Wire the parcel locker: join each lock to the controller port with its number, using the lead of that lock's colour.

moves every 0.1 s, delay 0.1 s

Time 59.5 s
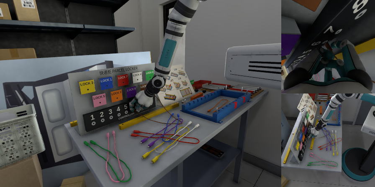C515 R484583450446576536536560428024t500517624i518500645m486481578r511486600l481498645e551446389

R509502489i498497500
R506501493i499498500l502499500
R503500497
hold
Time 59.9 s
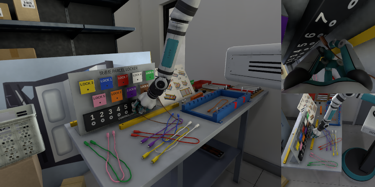C515 R488584445446576536536560428023t500516625i516496646m486481578r511486600l484496647e551445389

hold
Ri492502499l508502499
hold
Ri492502499l508503499
Ri495501499l505502499
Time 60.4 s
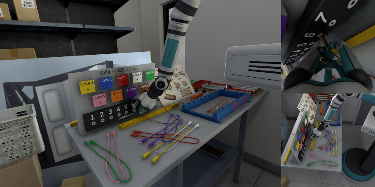C515 R488584445446576536536559428023t500516625i510497646m486481578r511486600l491497646e551445389

Ri493502499l505502499
Ri491502498l507502497
Rl510502496
Ri488501494l512502494
